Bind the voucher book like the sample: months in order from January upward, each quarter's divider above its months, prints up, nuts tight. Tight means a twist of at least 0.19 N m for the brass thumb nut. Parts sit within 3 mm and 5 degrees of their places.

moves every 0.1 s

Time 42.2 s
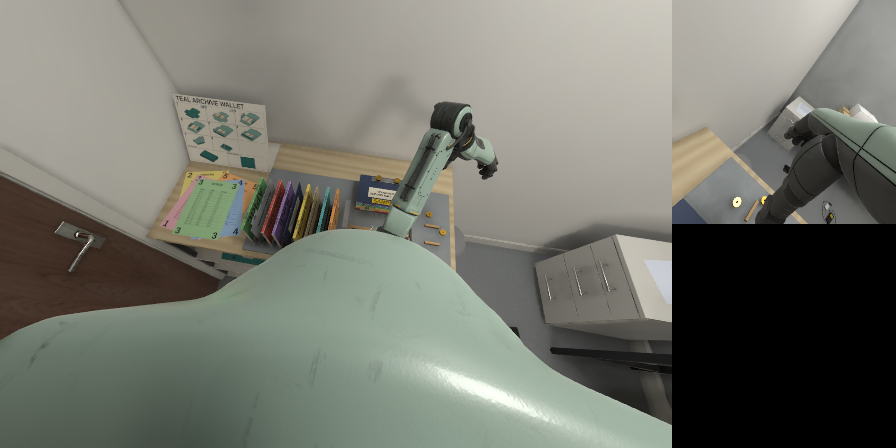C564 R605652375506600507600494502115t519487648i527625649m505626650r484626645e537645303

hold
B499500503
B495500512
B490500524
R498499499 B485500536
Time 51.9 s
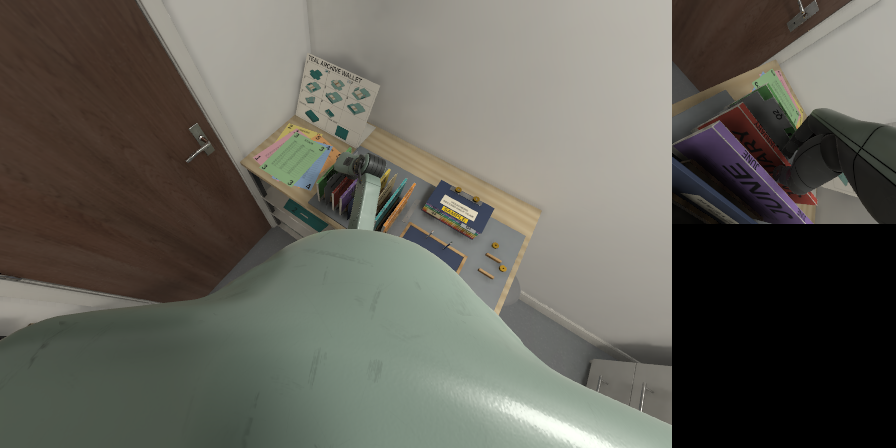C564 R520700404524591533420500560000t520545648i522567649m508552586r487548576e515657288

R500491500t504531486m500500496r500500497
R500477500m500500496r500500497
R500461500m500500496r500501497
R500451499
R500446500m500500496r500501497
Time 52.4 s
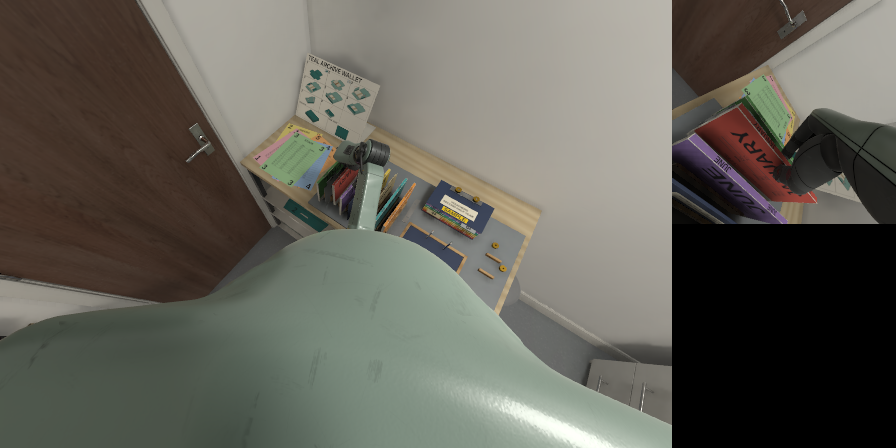C564 R520682404524591533420500560000t519545648i522567650m508552580r487549571e516656290

R500445500
R502445499500499499500m500501497r500501497
R506447495500498497500
R514454487500497494500
R523465476500493490500m500501498r499502499
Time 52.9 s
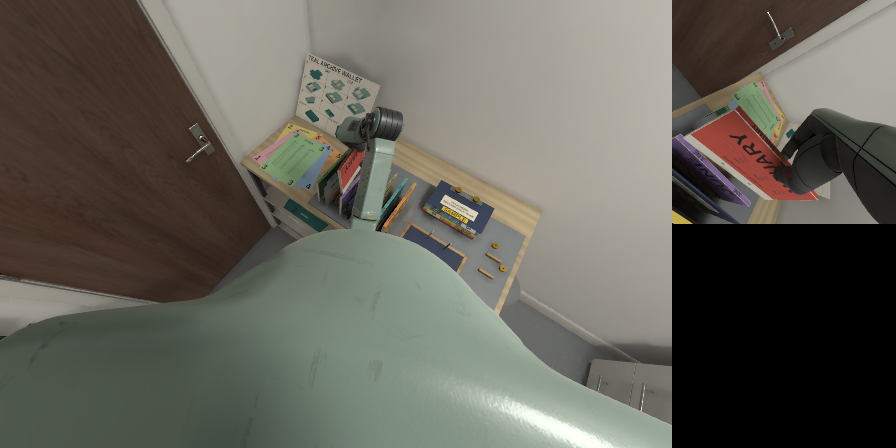C564 R524655400529589535417505556000t519545648i522567650m508553577r487550568e519651299

R529475468500491487500
R531482467501490485500
R530489468501489484500
R527494469502489484500
R525499470502489485500
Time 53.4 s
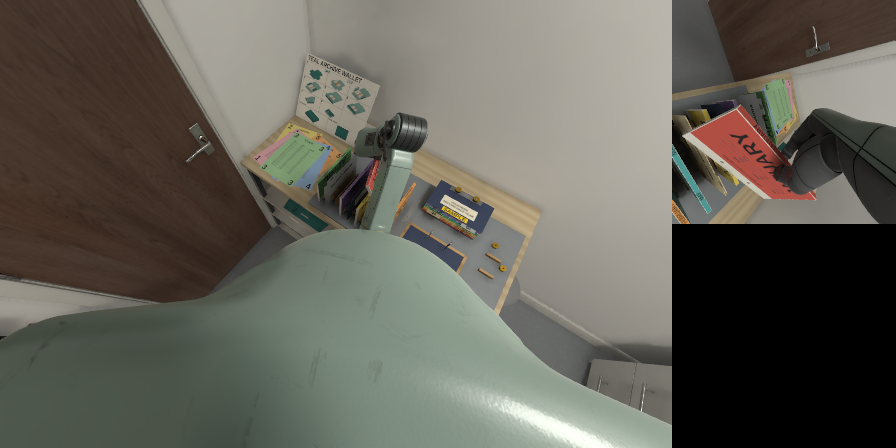C564 R540648383544577546412527540000t519545648i522567650m508554575r486552567e522653294

R524504470502489485500
R524507470502489485500
R523511471503489484500
R522514471503489484500
R521516472502490484500
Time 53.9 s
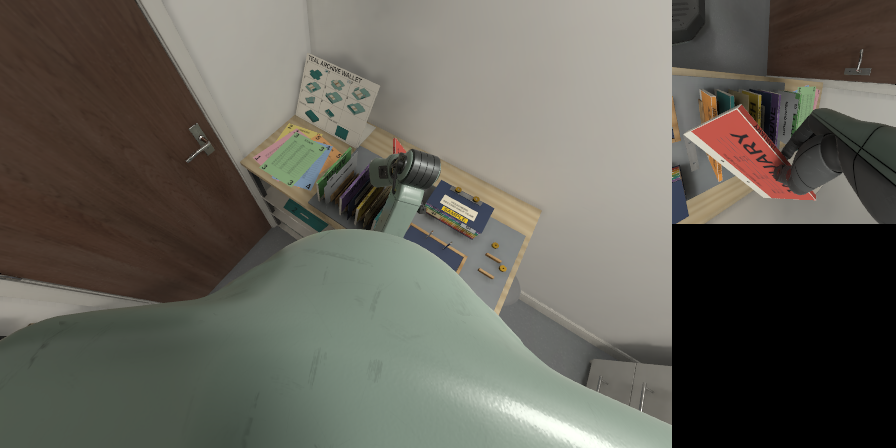C564 R554653368552560561416550523000t519545648i522567650m508554575r486552567e521660278

R521518472502490484500
R520520472503490485500
R519521473503490485500
R518522474503491484500
R518523474503491483500
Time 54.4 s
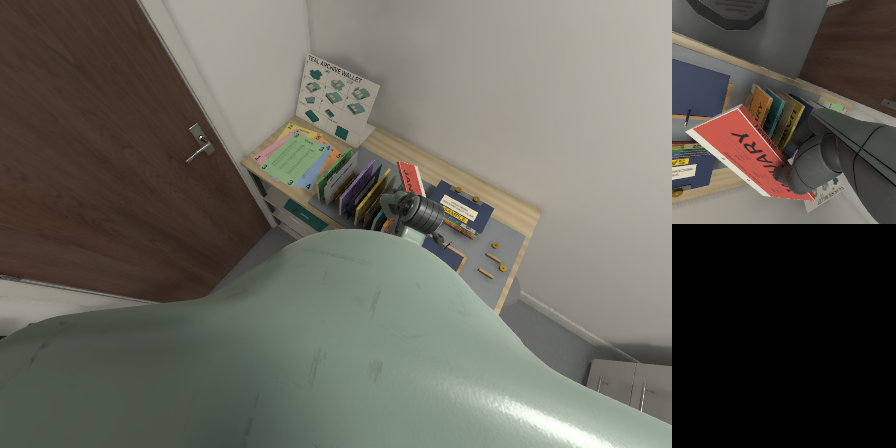C564 R563662355554543573429569512000t519545648i522567650m508554575r486552567e511664257

R517524474503491483500
R517524474503491483500
R517525475502491483500
R517526475502492483500
R517526475503492483500t506531486
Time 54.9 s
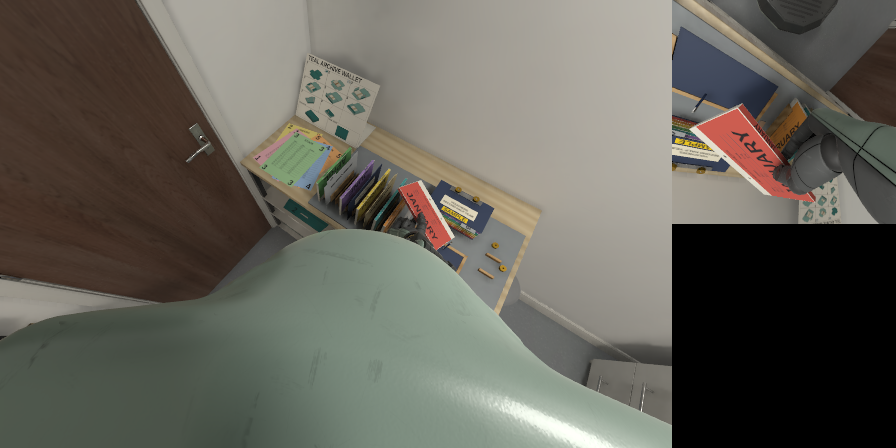C564 R574677340549520585454589505000t520545648i522567650m508554575r486552567e496663241

R516525476503491484500
R516525477503492484500
R517525477503492484500
R516524478502492484500
R516524479502493485500
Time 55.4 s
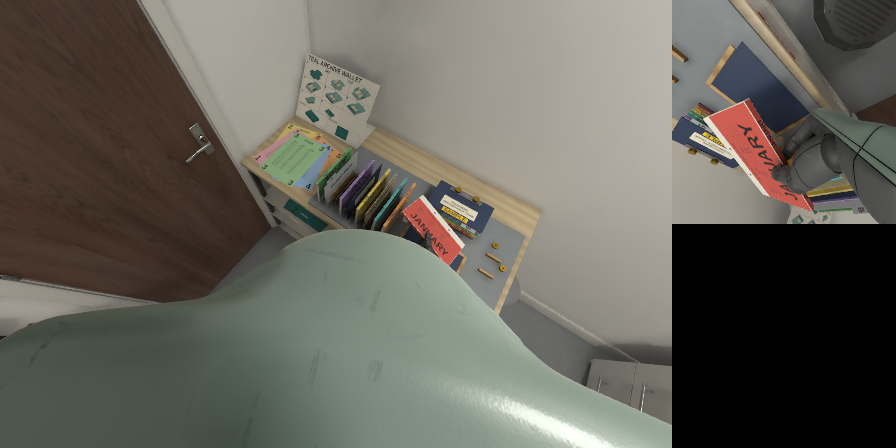C564 R583690328537502593482598505000t522545648i522567650m508554575r486552567e485661240

R515524479502493485500
R515523479502492485500t502531486
R514521481502493486500
R513518483502494488500
R510514487501495491500
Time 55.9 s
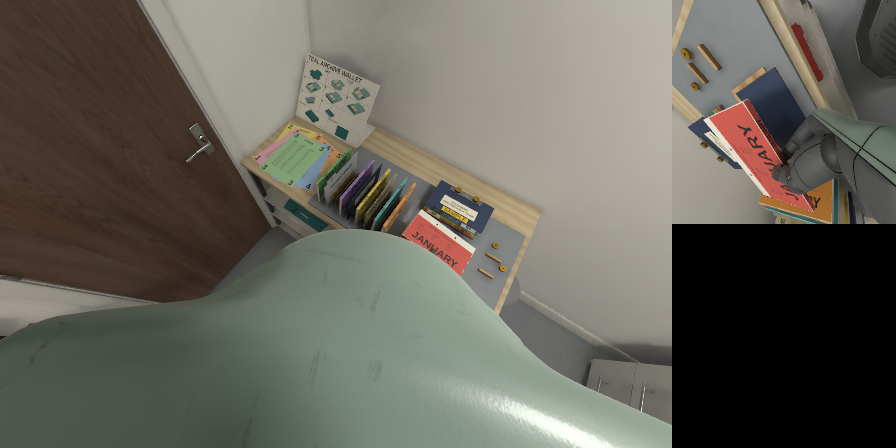C564 R590701317523491597505600508000t522545648i522567650m508554575r486552567e486662247

R506510491501497493500
R504505495
R502502498500499498500
hold
hold
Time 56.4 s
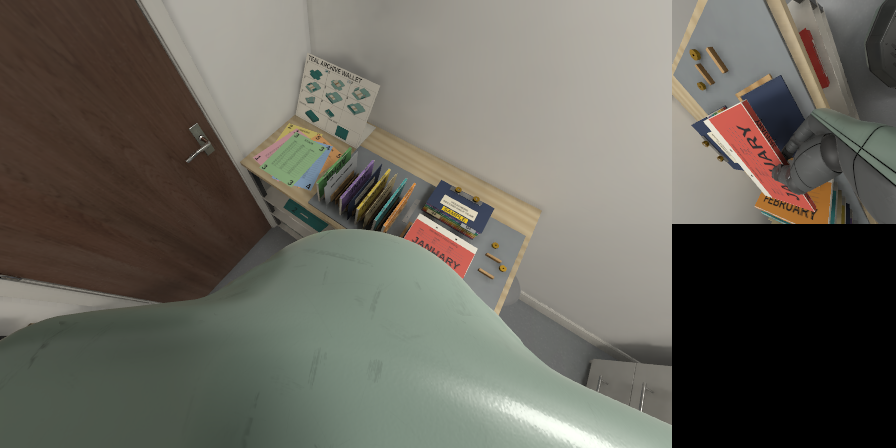C564 R591703316520489597510599509000t522545648i522567650m508554575r486552567e488662249

hold
R499501500500501499500
R499504500500500498500
R500507501500500497500
R501508502500500496500
